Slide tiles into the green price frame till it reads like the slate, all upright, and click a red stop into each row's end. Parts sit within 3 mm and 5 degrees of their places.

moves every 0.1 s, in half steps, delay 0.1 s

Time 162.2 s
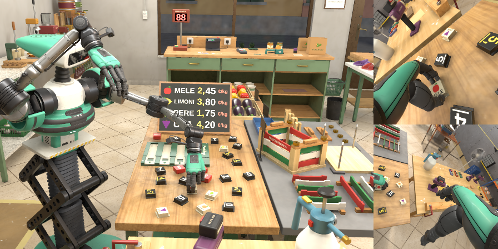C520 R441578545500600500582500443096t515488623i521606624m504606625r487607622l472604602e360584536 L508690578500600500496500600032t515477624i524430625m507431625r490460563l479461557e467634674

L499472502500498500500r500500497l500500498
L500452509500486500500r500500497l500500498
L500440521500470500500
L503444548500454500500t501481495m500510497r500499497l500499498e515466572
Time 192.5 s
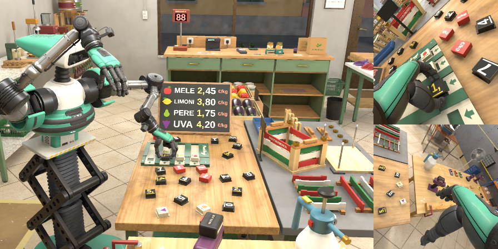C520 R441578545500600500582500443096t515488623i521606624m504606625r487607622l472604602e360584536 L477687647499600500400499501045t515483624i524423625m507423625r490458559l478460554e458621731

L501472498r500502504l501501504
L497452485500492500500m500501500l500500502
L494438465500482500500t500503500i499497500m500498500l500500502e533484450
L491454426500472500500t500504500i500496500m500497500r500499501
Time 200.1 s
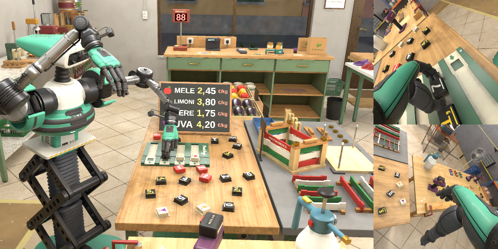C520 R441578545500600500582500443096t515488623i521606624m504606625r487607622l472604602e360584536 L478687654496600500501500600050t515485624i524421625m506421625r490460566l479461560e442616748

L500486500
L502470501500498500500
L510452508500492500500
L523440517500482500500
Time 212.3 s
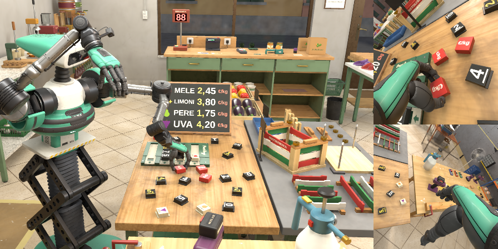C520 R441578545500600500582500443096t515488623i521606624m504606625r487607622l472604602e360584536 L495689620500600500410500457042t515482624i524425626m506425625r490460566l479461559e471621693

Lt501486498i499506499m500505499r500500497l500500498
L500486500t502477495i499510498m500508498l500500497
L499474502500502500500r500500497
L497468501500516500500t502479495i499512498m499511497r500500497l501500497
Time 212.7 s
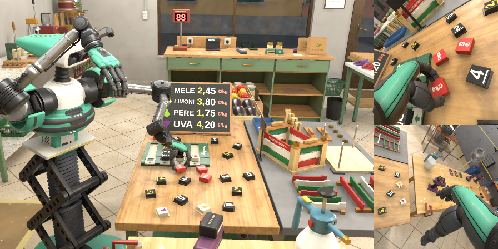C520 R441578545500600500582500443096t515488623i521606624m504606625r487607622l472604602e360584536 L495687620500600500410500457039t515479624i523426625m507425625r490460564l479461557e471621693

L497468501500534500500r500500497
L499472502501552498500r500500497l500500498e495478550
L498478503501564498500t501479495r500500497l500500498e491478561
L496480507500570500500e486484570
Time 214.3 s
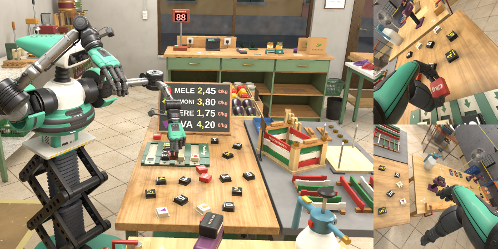C520 R441578545500600500582500443096t515488623i521606624m504606625r487607622l472604602e360584536 L487676628501600500488500599039t515480624i523426625m507425625r490458556l478458551e458615730

L486502513501572503500t502481496r500499499
L484502512502572501500
L486500513500572500500i499510498
L483504514502572501500
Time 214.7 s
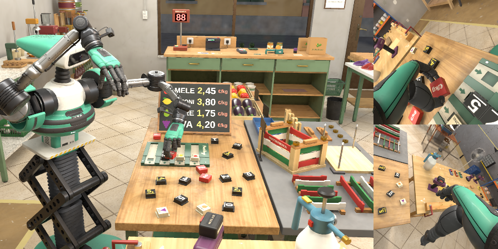C520 R441578545500600500582500443096t515488623i521606624m504606625r487607622l472604602e360585536 L484676630501600500540499592039t515480624i523426625m507426625r490457556l478458551e461615727

L483504514502570501500t502482496
L484504512502570501500e521500454
L486506513502572501500e520498452
L486506513502572501500e518500451
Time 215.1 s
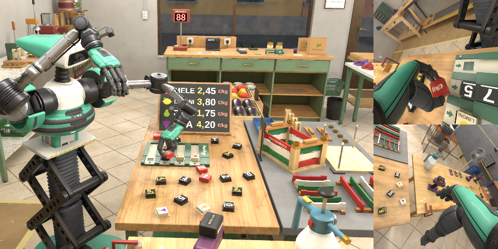C520 R441578545500600500582500443096t515488623i521606624m504606625r487607622l472604602e360584536 L481677633501600499581500559039t515480624i523426625m507426625r490457556l478458550e465617719

L484508512502570501500e516504454
L487504511503562499500
L490504510503552499500
L493502505503538499500
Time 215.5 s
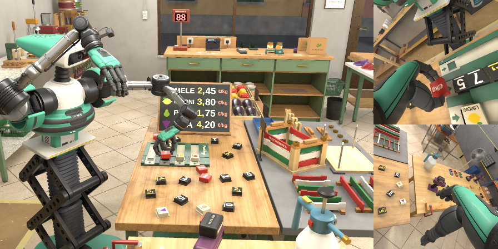C520 R441578544500600500582500443096t515488623i521606624m504606625r487607622l472604602e360584536 L478678636500600500599500514039t515480624i523426625m507426625r490457556l478458550e468617710

L494502503502522501500
L498500503500510500500
hold
L500500500
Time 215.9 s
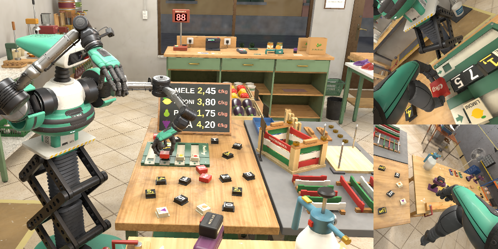C520 R441578545500600500582500443096t515488623i521606624m504606625r487607622l472604602e360584536 L478678637500600500600500498039t515480624i523426625m507426625r490457556l478458550e469617707

hold
L498502499503500499500
L498512499508500493500
L498524499515498490500
L498524499516500488500
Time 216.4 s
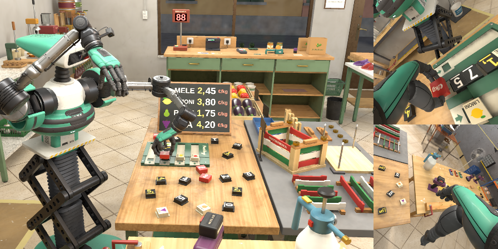C520 R441578545500600500582500443096t515488623i521606624m504606625r487607622l472604602e360584536 L478680637502600503600498498039t515480624i523426625m507426625r490457556l478458550e469617706

L497518501511500488500
L497508514506500494500
L498502529
L499500534e494492527
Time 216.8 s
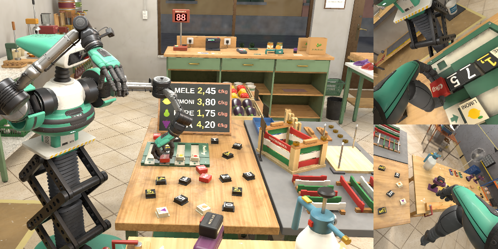C520 R441578544500600500582500443096t515488623i521606624m504606625r487607622l472604602e360584536 L478684638509599511600491498039t515480624i523426625m507426625r490457556l478458550e470618704

L500500532
L499500522
L499504513
L499506506
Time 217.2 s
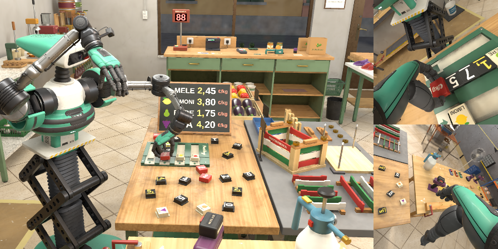C520 R441578545500600500582500443096t515488623i521606624m504606625r487607622l472604602e360584536 L477684645509599511600491498039t515480624i523426625m507426625r490457556l478458550e468617710

L499508502
L496506495
L494502494496500503500
L498500499491500509500
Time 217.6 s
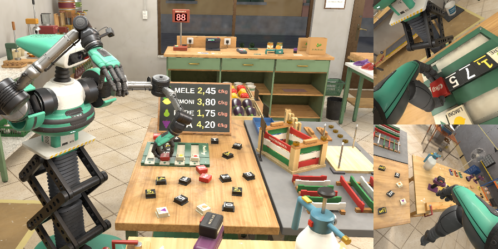C520 R441578545500600500582500443096t515488623i521606624m504606625r487607622l472604602e360584536 L477686645509599511600491498039t515480624i523426625m507426625r490457556l478458550e468617710

L503502504486500513500
L505502507488500514500
L505504507490498510500
L503508504
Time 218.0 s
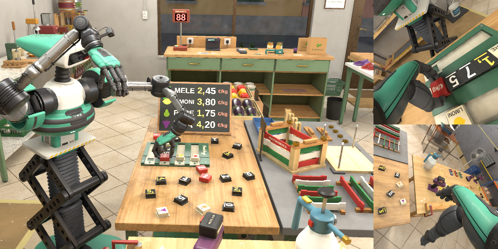C520 R441578545500600500582500443096t515488623i521606624m504606625r487607622l472604602e360584536 L477686645501600503600499499039t516480624i523426625m507426625r490457556l478458550e468619712

L502510501499500502500
L502510501
hold
hold
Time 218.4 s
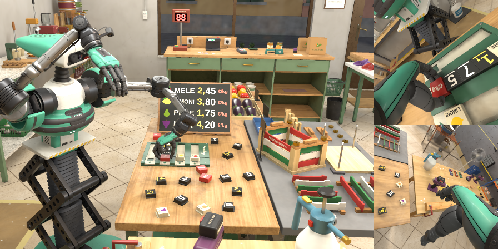C520 R441578545500600500582500443096t515488623i521606624m504606625r487607622l472604602e360584536 L477687645499600501600501499039t515480624i523426625m507426625r490457556l478458550e467620712

L500502500t502480495m499509497
L500498500
L500496500
L500492500t501479495i499511498m500510497
hold
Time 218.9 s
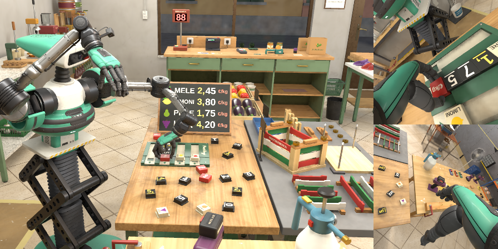C520 R441578545500600500582500443096t515488623i521606624m504606625r487607622l472604602e360584536 L478687645498600501600502499039t516480624i523426625m506426625r490457556l478458550e467620712

hold
L500496500t501484497i500508499m499508498
Lt500495499i500503499m500503499
Lt500501500i500499500m500499500
L500498500t500501500m500499500
Lt500502500i500498500m500498500
Lt500502500i500498500m500498500
Lt500505500i500496500m500496500r500501501l500501501
Lt500504500r500501502l501503503
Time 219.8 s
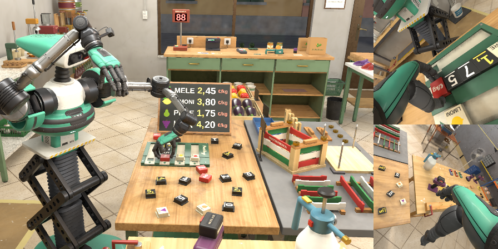C520 R441578545500600500582500443096t515488623i521606624m504606625r487607622l472604602e360584536 L478686645499600501600501499045t515483624i524423626m506423625r490457556l478458550e467620712

Lr500501505l500501504
L498498499r500501504l500501503
L498486499r500501506l500501505
L502472501500498500500r500501505l501501504
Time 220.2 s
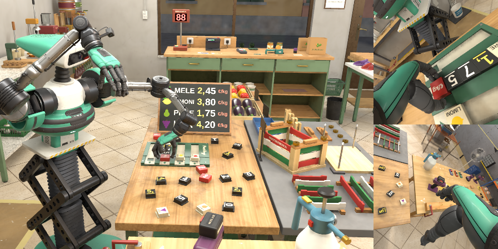C520 R441578545500600500582500443096t515488623i521606624m504606625r487607622l472604602e360584536 L478686645499600501600501499052t515486624i524420626m506420626r490459560l478460554e467620712

L510456506500484500500r500501504l501500504
L523446508500466500500t500501500i500499500e492478527
L546452512500448500500r500500501
L570468518500434500500
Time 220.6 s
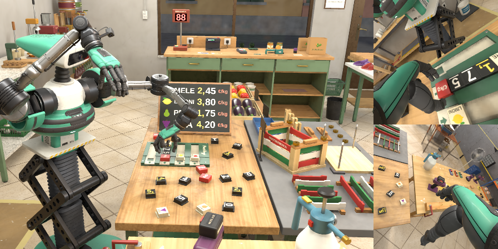C520 R441578545500600500582500443096t515488623i521606624m504606625r487607622l472604602e360584536 L480678646499600501599501512052t515487624i524420626m506420626r490460565l479461559e466617715

L584482522498430499500
L586492523498430499500
L587496521498430499500
L587498521500428500500e492494514
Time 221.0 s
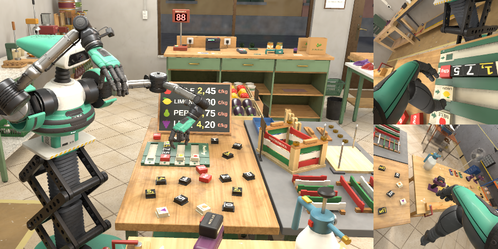C520 R441578545500600500582500443096t515488623i521606624m504606625r487607622l472604602e360585536 L497673650499600500581501559053t515487624i524419626m506420626r490460566l479461559e464616721

L587498521500428500500
L587498521499430497500
L586502523499430497500
L587500521501428498500
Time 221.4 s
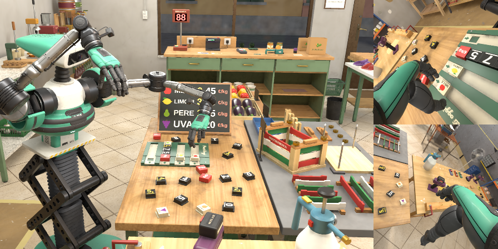C520 R441578545500600500582500443096t515488623i521606624m504606625r487607622l472604602e360584536 L516673654499600500540501592053t515487624i524419626m506420626r490460566l479461559e463616723

L587502521501428498500
L585504520501430498500
L585508520499430497500e508494490
L583512519499430497500
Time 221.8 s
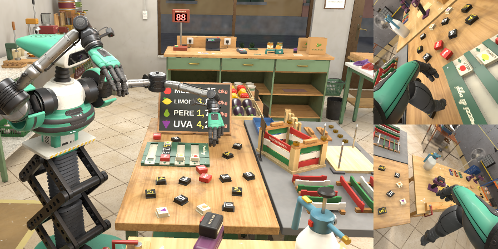C520 R441578545500600500582500443096t515488623i521606624m504606625r487607622l472604602e360584536 L534673659499600500487500599053t515487624i524419626m506420626r490460566l479461559e463616723

L574516516501438498500
L559520513501448498500
L541518509501464498500
L523514504501478498500
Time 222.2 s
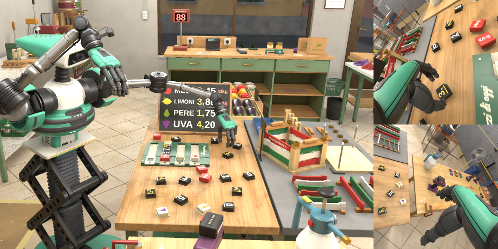C520 R441578545500600500582500443096t515488623i521606624m504606625r487607622l472604602e360584536 L550677663499600499444500583053t515487624i524419626m506420626r490460566l479461559e465616719

L509508500
L502504501501498498500
L500500500
hold
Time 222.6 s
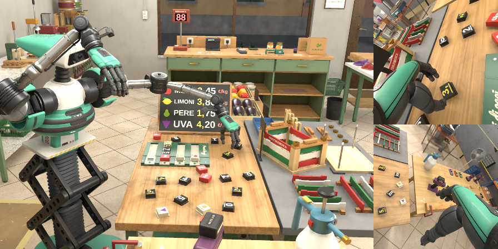C520 R441578545500600500582500443096t515488623i521606624m504606625r487607622l472604602e360584536 L553679663500600500436500577053t515487624i524419626m506420626r490460566l479461559e465616718

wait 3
L498500499
hold
hold
L500498500
hold
L499508497
L500526496
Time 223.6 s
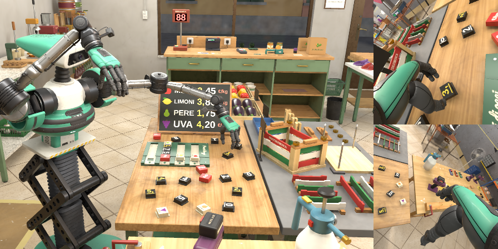C520 R441578545500600500582500443096t515488623i521606624m504606625r487607622l472604602e360584536 L553679663500600500436500577053t515487624i524419626m506420626r490460566l479461559e465616718

L500540496
L501546498
L500540500t500494500i500506500m500506500
L499530502t500489500i500511500m500511500
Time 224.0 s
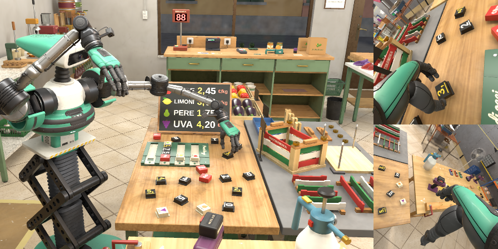C520 R441578545500600500582500443096t515488623i521606624m504606625r487607622l472604602e360584536 L553686662500600500437500577053t515487624i524419626m506420626r490460566l479461559e466619716

L500518500501498498500t500494500i500502500m500502500
L500508500t499500500i500502500m500501500
L500502500500500500500t500501500i500502500m500502500
L500500500t500492499i499508499m500507499r500500499l500500499
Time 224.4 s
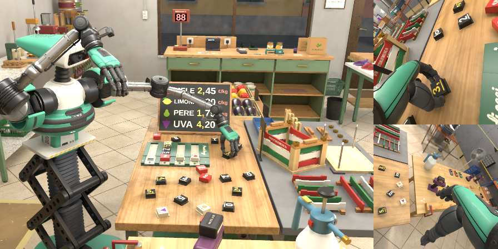C520 R441578545500600500582500443096t515488623i521606624m504606625r487607622l472604602e360584536 L553691663500600500436500577041t515480624i524425626m506425626r490460566l479461559e466621716

Lt501483497i499510498m500510497r500500497l500500497
Lt502478495i499511497m499510496
Lr500500497l501500497
L500492500t502478495i499511498m499510497r500500497
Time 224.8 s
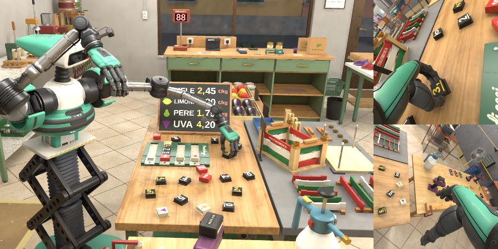C520 R441578545500600500582500443096t515488623i521606624m504606625r487607622l472604602e360584536 L553691663500600500436500577035t515479624i524429625m506429625r490460563l479461557e466621716

L500480500m500510497l501499498e501486503
L494460499500504500500r500500497l500500498e496478511
L483438493500512500500e496472516
L459432479500520500500t501481496i499510498m500509498r499499497l500500498e488474530
